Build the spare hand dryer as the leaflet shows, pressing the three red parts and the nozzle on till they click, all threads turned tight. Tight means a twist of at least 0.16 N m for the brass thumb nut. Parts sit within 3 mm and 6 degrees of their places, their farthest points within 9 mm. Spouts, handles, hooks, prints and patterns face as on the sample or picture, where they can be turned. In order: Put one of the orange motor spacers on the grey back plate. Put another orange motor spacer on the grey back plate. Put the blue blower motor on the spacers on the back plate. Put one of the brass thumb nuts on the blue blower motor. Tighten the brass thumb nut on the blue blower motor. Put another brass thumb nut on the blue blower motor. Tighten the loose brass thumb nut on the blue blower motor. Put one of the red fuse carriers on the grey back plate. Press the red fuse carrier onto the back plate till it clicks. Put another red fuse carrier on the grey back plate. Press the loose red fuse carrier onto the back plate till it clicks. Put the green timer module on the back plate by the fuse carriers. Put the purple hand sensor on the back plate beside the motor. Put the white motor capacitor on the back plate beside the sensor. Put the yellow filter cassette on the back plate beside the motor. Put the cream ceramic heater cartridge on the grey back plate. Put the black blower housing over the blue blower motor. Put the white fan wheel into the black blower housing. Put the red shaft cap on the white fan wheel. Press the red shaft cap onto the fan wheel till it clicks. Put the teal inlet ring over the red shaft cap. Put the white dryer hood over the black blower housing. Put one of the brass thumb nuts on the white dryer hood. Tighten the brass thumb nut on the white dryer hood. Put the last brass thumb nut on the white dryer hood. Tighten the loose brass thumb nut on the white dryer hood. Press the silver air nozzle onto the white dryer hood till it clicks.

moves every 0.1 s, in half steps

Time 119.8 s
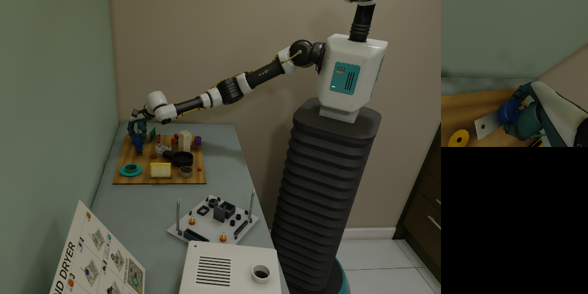C529 R422683587500600499419500559045t515516624i525575625m506576625r490540559l479539554e521624595

hold
hold
R504472500i497478494r499501499l500501499
R504444500
R503410499
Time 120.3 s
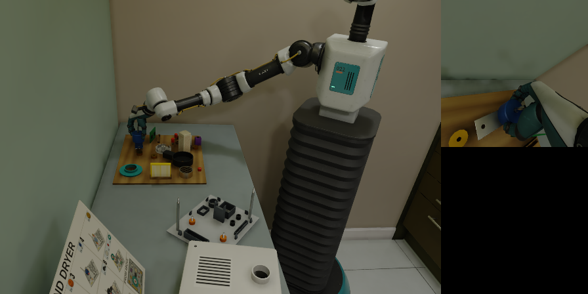C529 R421678587500600499419501559045t515516624i524575625m506576625r490541557l479540552e520623598

R507392494499498502500r500501499l500501499
R522392471499494502500
R540410443500492500500
R557448416501490498500
R562478401500488500500
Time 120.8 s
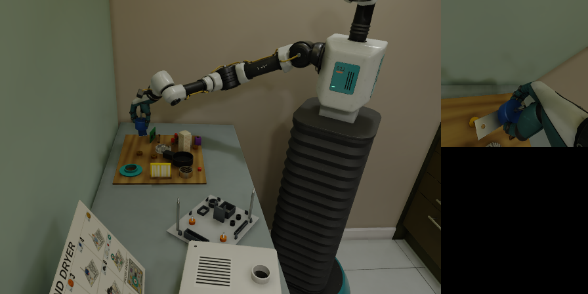C529 R429659575500600500416500554045t515516624i524575625m506576625r490542556l478541551e518614608

R566498392498486499500
R563498393498484499500
R565500394499484497500
R566500396500482500500
R566500396500482500500
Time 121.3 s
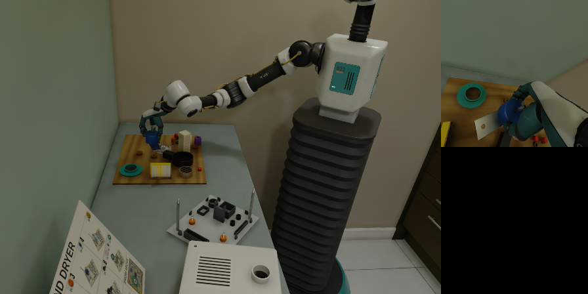C529 R445661548500600499409500542045t515516624i524575625m506576625r490542556l478541551e524629596

R564500395500482500500
R565500394500482500500
R564502395500480500500
R563500397500480500500
R563500397500480500500
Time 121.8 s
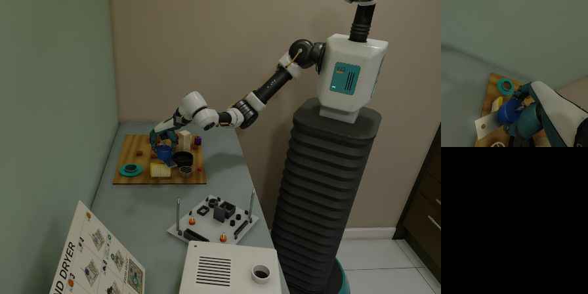C529 R460662522500600500404500527045t515516624i524575625m506576625r490542556l478541551e535641574

R566500396500480500500
R566500396498480499500
R566498396498482499500
R565500398500482500500
R565502398500482500500
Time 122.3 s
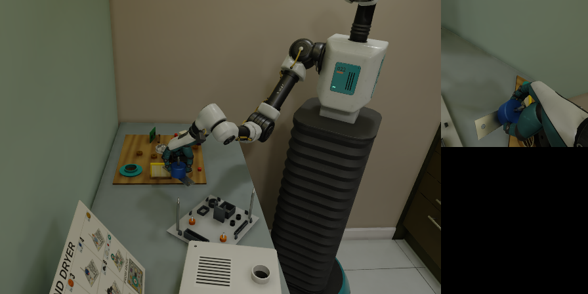C529 R476663496501600500401501511045t515516624i524575625m506576625r490542556l478541551e550644552

R563500397500482500500
R564498395497484501500
R565498398497484501500
R565500398500486500500
R562500401500486500500
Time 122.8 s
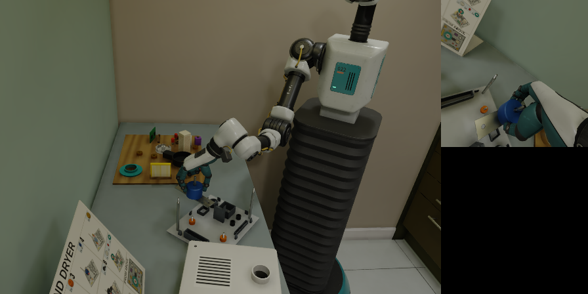C529 R492665470501600500400501497045t515516624i524575625m506576625r490542556l478541551e563640534

R559502406500488500500
R553508419498490499500
R543518436497494501500
R530530454499496502500
R518536475500498500500
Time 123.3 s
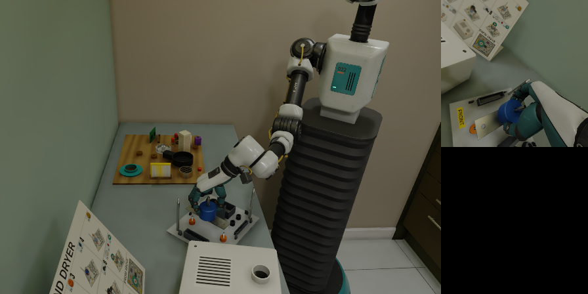C529 R502671453500600500400500490045t515516624i524575625m506576625r490542556l478541551e570633523

R510530489
R504516500
R502502501
hold
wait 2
R504494502
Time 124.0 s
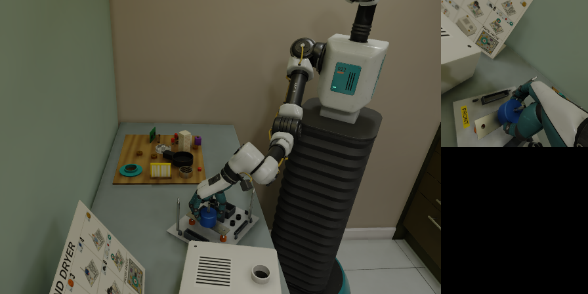C529 R502675452501600500400501490045t515516624i524575625m506576625r490542556l478541551e570632523

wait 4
R504494502
R504498502499498502500
R503502504
R503506504
R504504502
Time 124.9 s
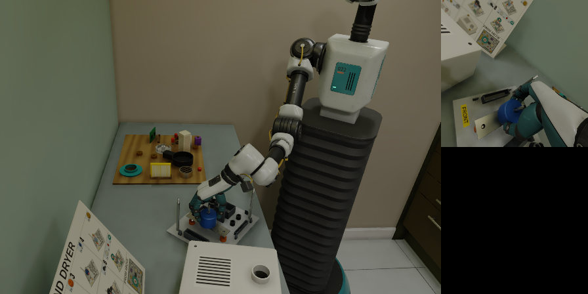C529 R502676452500600499401500489045t515516624i524575625m506576625r490542556l478541551e570633524

R504506502
R504506502
R502506501
R502504501
R502504501
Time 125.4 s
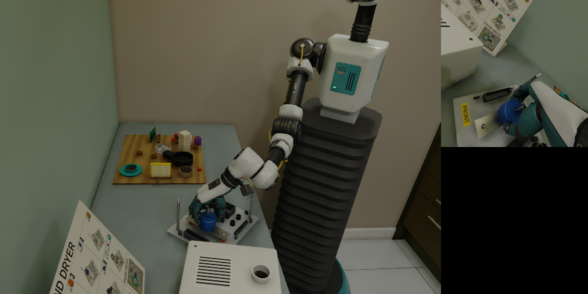C529 R502679452500600499401500489045t515516624i524575625m506576625r490542556l478541551e570633524

R504504502
R504506502
R502504501
R502500501
hold
Rt505542486i497477494m500479493r500501500l500501500
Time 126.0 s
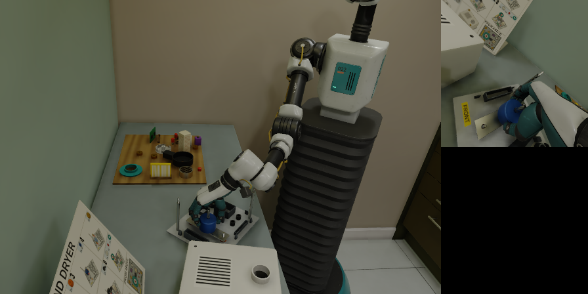C529 R502681452500600499401500489044t515516624i524575625m506576625r490542556l478541551e570633524

hold
R504500502t503535490i497481495m500483494
Rt501514498i499493499m500493499l500499500
R504502502t500499500i501501500m500501500r500499500
Rt500497500i501503500m500503500
R504498502t500496500i500505500m500505500
R504476502t500490499i500511500m500511500r500498503l501498502
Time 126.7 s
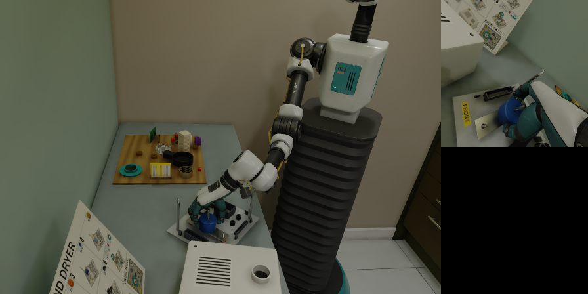C529 R502681453500600499401500489053t515512624i524580625m506580625r490542556l478541551e570633524

R504450502t500493500i499508500m500509500r500499506l501498505
R498426510t500497500i500504500m500504500r500499505l501498505
R489420524t500501500
R467440553500504500500t500502500i500499500r500500502
R447468581500506500500t500502500r500500502l501500502
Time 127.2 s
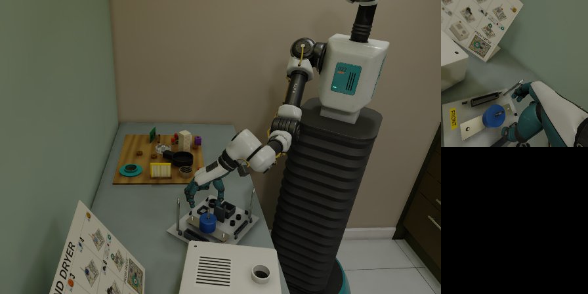C529 R498667459500600499400500491064t515507624i524586626m506586625r490540562l479539556e569634525

R433490601500508500500
R432494603500508500500r500500502
R432496603502508501500r500500502l500500501
R435494602502508501500r500500502l500500501
R436494600500510500500
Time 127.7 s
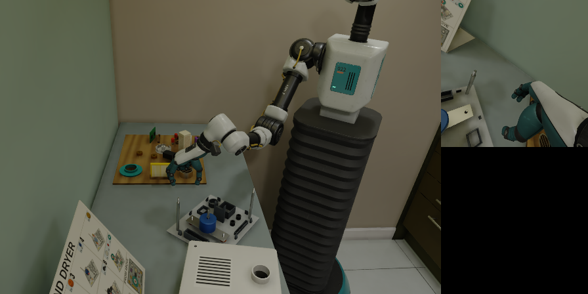C529 R480666485500600499400500498063t515508624i524586626m506586625r490540565l479538559e557643542

R437494597500510500500l500501501
R443494588502508501500
R449494580502506501500
R458496566
R466496555500502500500
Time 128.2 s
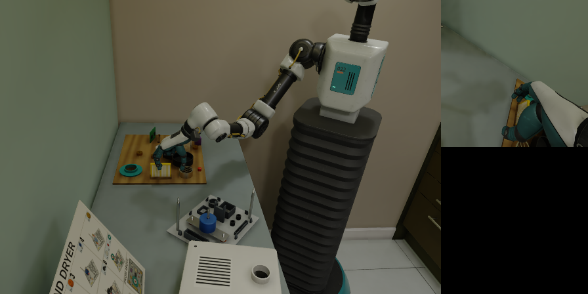C529 R467666505500600499400500503063t515508624i524586626m506586625r490541566l479539559e545644559

R480496533
R494494513
hold
hold
hold
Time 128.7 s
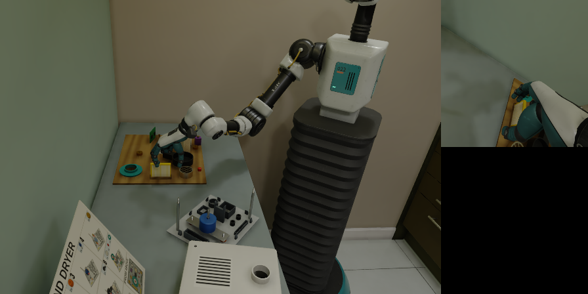C529 R465665507500600500400500503063t515508624i524586626m506586625r490541566l479539559e542644563

hold
Rt500498500i499502500m500495499
Rt500493501i497509501m499482491
Rt500485500i494516500m499462471
Rt500483499i494516498m500466459
Rt500487498i494510497m501479461
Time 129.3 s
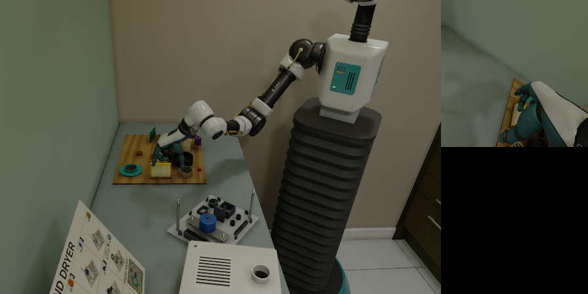C529 R465665507500600500400500503066t515494625i518602625m505550598r490541566l479539559e542644563

Ri498504498m501494477
Ri498503499m501498491
Rm500499497
R501496503t500504501i499496500
R490498522500502500500t500512501i500488501
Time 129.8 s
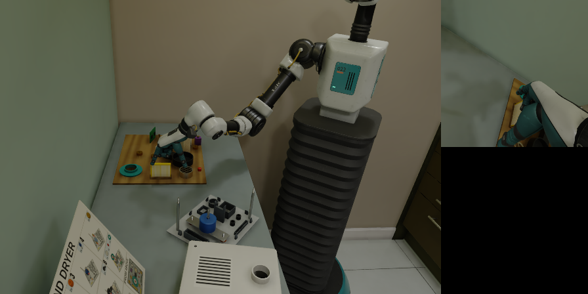C529 R465665507500600500400500503069t515489623i515603625m506543575r490541566l479539559e542644563

R473502545t500513501i500488501
R456504570500504500500t500513500i500492499
R448504584500506500500t500512500i500492499
R441504594500508500500t500513500i500490500
R440504596500508500500t500513500i500488500
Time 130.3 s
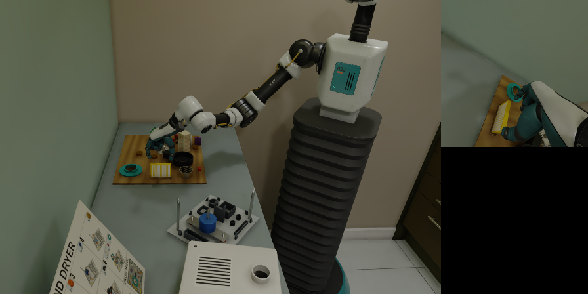C529 R454667524501600500400501507040t515509624i515585625m506543574r490541566l479539559e534640578

R437504597502508501500t500511500i500488500
R439506597502510501500t500502500i500497500
R437506597499510502500t501515497i502485497m500500498r500500498l500500498
R440506596499508502500t500502500i500497500m500501500r500500501l500499500
R442508590502508501500t500502500r500500501l500500501
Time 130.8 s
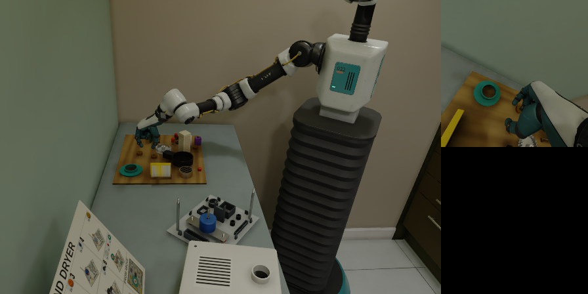C529 R438670548500600500401500515016t516525623i516568624m506543573r490540565l479539558e525630597

R448512582502506501500t500509498i500490498m500500499r499500500l501500500
R460524561500504500500t500499500i500501500m500500501r499500500l501500500
R473534543
R487540523499502502500m500500501r500500501l500500501
R495536511t500497501i499503501
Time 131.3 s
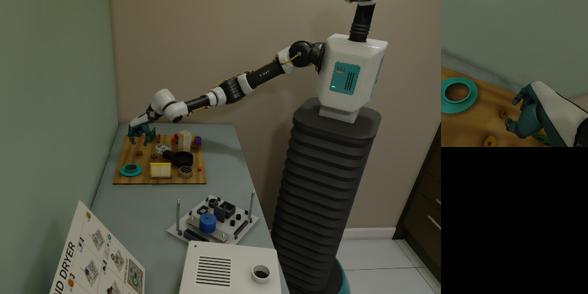C529 R428677562501600500402501518020t515523624i516571625m506544574r490540566l479539559e523626600

R501522503i499501500
R503506499502500501500
R504498500
hold
hold
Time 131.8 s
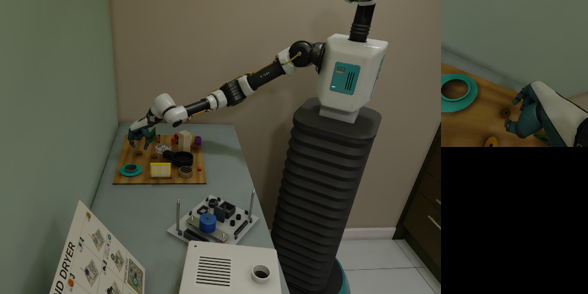C529 R428681563500600500402500518021t515521624i515572625m506544574r490540566l479539560e524628598

hold
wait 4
R503506499
R503516499
R503526499
R501524498
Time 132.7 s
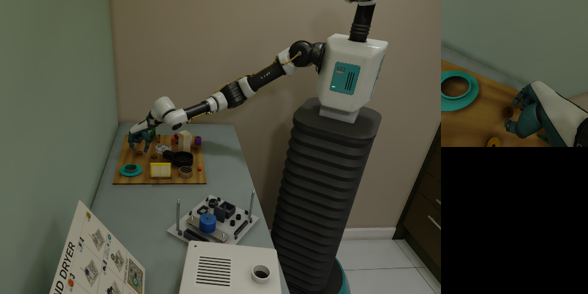C529 R428685563500600500402500518021t515521624i515572625m506544574r490540566l479539560e525629596

R503520499
R503514499
R502506501
hold
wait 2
Rt500506500i500496500
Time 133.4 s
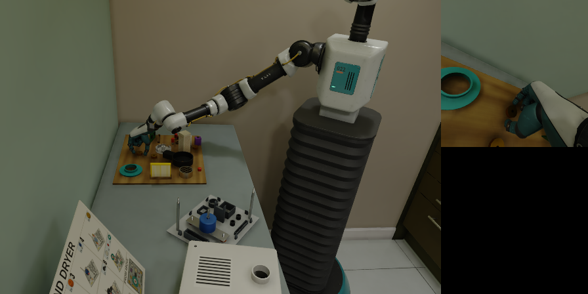C529 R428688563500600500402500518021t515521624i515572625m506544574r490540566l479539560e525631594

hold
Ri500496500
Rt500504500i500496500
Rt500504500i500496500
Rt500504500i500495500
Rt500503499i500497499
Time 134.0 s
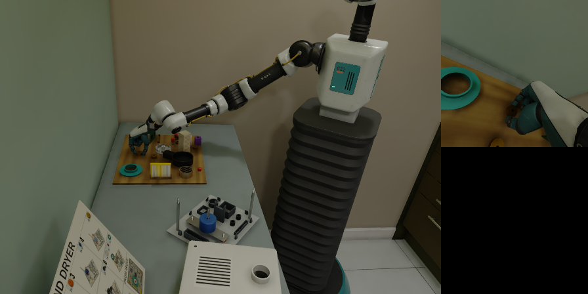C529 R428688563500600500402500518012t515528625i515567626m506543574r490540566l479539560e525631594

Rt500510497i501490497m500500498r500500498l500500498
Rt501517495i502484495m500500497r500500497l501500497
Rt502518494i503483494m500500497
Rt502518494i503482494m500500497r500500497l501501497
R504496500t501512497i502488497m500500497r500500497
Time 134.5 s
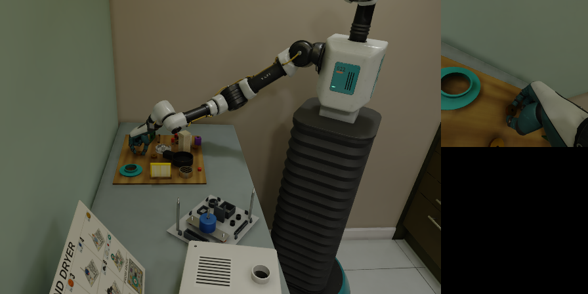C529 R427688563500600500402500518009t515530624i516565625m506544570r490540563l479540556e525631594

Rt501507499i501493499m500500497l500500498
Rt501507498m500500497r500500497l500500498
Rt501508498m500500497l500500498
R502498501m500500497r500501497l500501498
hold
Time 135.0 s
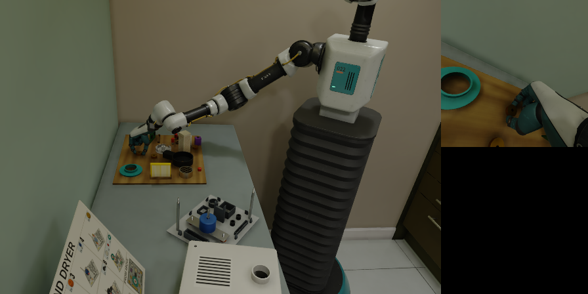C529 R428688563500600500402500518010t515529624i516566625m506544565r490541559l478540553e525631594

Rm500501497r500501498l500501498
hold
hold
Rr500501499l500501499
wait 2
R503472499
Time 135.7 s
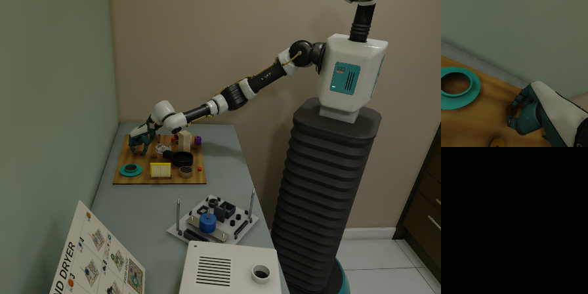C529 R428688563500600500402500518011t515529624i516566625m506545563r490542556l478542551e525631594

R504444500
R503412499500498500500t501509498i500491498r500501499
R508400497500496500500t501508498i500492498
R528400478500488500500t502509498i501491498
R555420457500482500500t502511497i502489497
